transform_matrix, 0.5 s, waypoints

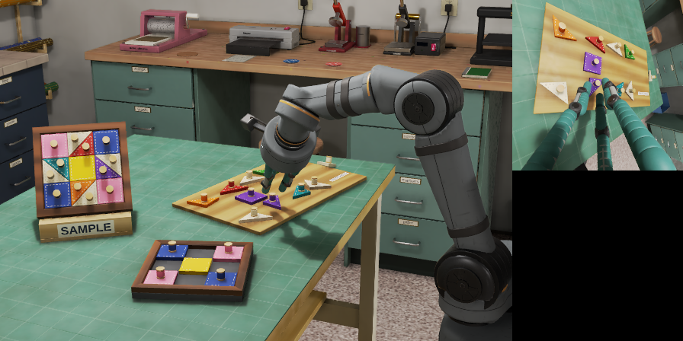R 548 -79 73, 40 -56 -73, 42 -59 69, 26. Camera 7 1317 641, 36 -87 -34, -93 -38 -2
matrix: 0.818 0.418 0.396 0.548 0.576 -0.595 -0.561 -0.079 0.002 0.687 -0.727 0.073; gripper: 0.026

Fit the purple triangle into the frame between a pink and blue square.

matrix: 0.830 0.403 0.385 0.563 0.558 -0.600 -0.574 -0.108 0.000 0.691 -0.723 0.044
